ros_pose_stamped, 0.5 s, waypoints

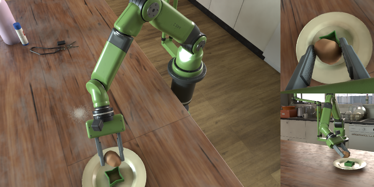R 447 274 951, 14 76 -63, 98 -19 0, 49. Camera 489 561 1598, -28 -59 -76, -91 42 0
pose: {position: {x: 0.4468, y: 0.2742, z: 0.9512}, orientation: {x: -0.697, y: -0.576, z: -0.328, w: 0.274}}
gripper: {position: 0.0491}

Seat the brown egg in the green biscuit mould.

pose: {position: {x: 0.4582, y: 0.3084, z: 0.9412}, orientation: {x: -0.674, y: -0.601, z: -0.323, w: 0.284}}
gripper: {position: 0.0437}
